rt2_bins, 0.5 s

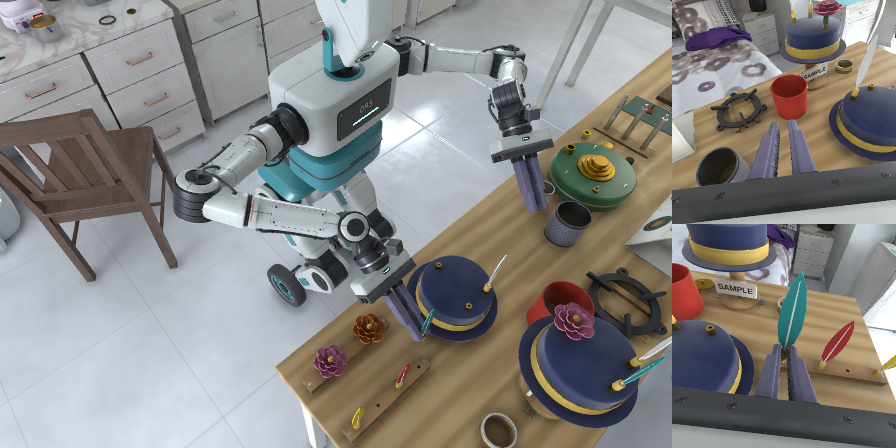R 602 -332 106, 81 -5 -59, -6 -100 0, 11. L 618 59 182, 73 -38 -57, -46 -89 -1, 15. Base. Camera 731 -712 970, -41 43 -81, 72 70 0

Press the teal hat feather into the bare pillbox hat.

0 141 204 161 128 127 130 255 128 128 128 128 128 128 226 128 128 128
